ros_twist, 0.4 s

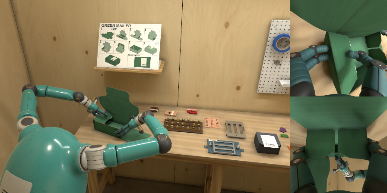R 555 -71 868, 3 79 -61, -100 2 -2, 126, tips 0 -86 138, 12 72 146, -12 79 143. L 590 112 880, 44 -49 -75, -27 -87 41, 41, tips 0 29 129, 12 -30 130, -12 -29 131. Base. Camera -609 -904 1863, 76 44 -47, 49 -87 -2

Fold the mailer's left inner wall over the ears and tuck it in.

right_twist: {linear: {x: 0.000, y: 0.000, z: 0.000}, angular: {x: 0.00, y: 0.00, z: 0.00}}
right_gripper: {position: 0.126}
right_thumb: {thumb_x: 0.000, thumb_y: -0.009, thumb_z: -0.005}
right_index: {index_x: 0.000, index_y: 0.007, index_z: -0.001}
right_middle: {middle_x: 0.000, middle_y: 0.006, middle_z: -0.001}
left_twist: {linear: {x: -0.001, y: -0.007, z: 0.000}, angular: {x: 0.00, y: -0.01, z: -0.02}}
left_gripper: {position: 0.027}
left_thumb: {thumb_x: 0.000, thumb_y: 0.000, thumb_z: 0.000}
left_index: {index_x: 0.000, index_y: 0.003, index_z: 0.000}
left_middle: {middle_x: 0.000, middle_y: 0.002, middle_z: 0.000}
cmd_vel: {linear: {x: 0.000, y: 0.000}, angular: {z: 0.000}}
